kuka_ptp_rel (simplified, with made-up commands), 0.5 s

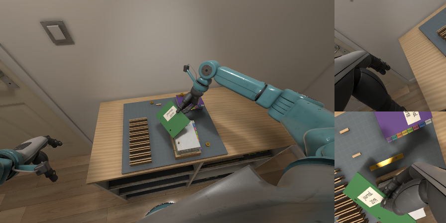R joints 48 50 -47 89 84 -85 106, 463 -239 183, -15 85 -50, 10 -49 -87, 0, tips 15 39 124, 24 53 125, 6 53 125. L joints 15 32 -14 138 21 -102 33, 400 237 235, 0 0 -100, -100 0 0, 96, tips 15 12 123, 21 -106 124, 4 -106 125. Torso joints 372. Base. Head -23 50. Camera 118 -30 663, 59 -25 -77, -39 -92 0

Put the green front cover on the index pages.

R: PTP_REL {A1 -34.46, A2 19.24, A3 13.16, A4 12.09, A5 23.42, A6 30.97, A7 -5.10}
L: PTP_REL {A1 0.02, A2 0.00, A3 0.02, A4 -0.13, A5 0.04, A6 0.08, A7 -0.04}
